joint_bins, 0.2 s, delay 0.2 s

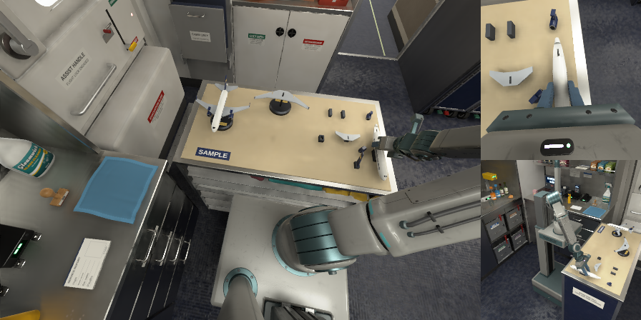R joints 71 40 31 120 59 5 72, 481 -303 42, 53 1 -85, 1 -100 -1, 28. Torso joints 578. Base. Camera -14 161 689, 45 9 -89, 19 -98 0

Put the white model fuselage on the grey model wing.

112 117 112 125 113 152 134 0 128 128 128 128
